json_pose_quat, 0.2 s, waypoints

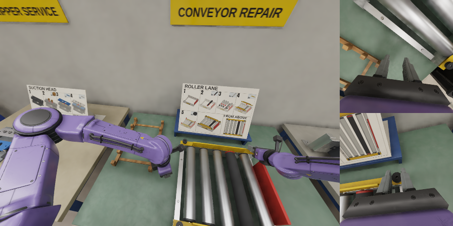R 475 -451 108, 73 -8 -68, -11 -99 0, 27. L 331 30 131, 3 -10 -99, -95 -32 0, 38. Base. Camera 133 3 687, 72 3 -69, 4 -100 0
{"right": {"position": [0.475, -0.451, 0.108], "rotation": [0.024, 0.915, -0.050, 0.399], "gripper": 0.027}, "left": {"position": [0.331, 0.030, 0.131], "rotation": [0.030, 0.812, -0.582, 0.041], "gripper": 0.038}, "base": [0.000, 0.000, 0.000]}

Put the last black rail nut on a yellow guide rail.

{"right": {"position": [0.474, -0.451, 0.101], "gripper": 0.013}, "left": {"position": [0.331, 0.029, 0.131]}}
